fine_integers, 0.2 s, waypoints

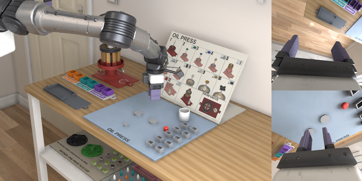R 333 -614 118, 0 0 -100, -81 -58 -1, 33. L 378 -30 387, 0 0 -100, -12 -99 0, 94. Base. Camera -989 -1202 837, 80 41 -44, 46 -89 1
33271,-61383,11754,-27880,14369,-23,3283,37820,-3026,38728,-31326,1877,-31,9400,0,0,0

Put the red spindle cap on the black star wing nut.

30056,-65348,9743,-27587,15006,19,3283,37836,-3025,38734,-31320,1876,-35,9400,4,16,-4
